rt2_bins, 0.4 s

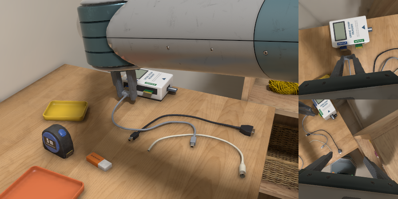R 602 -16 246, 0 0 -100, 0 -100 0, 128. L 814 274 35, 17 -20 -97, -76 -65 0, 32. Camera 49 577 490, 78 -38 -50, -44 -90 1

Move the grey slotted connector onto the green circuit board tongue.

0 129 126 128 128 128 128 0 109 107 128 128 128 128 255
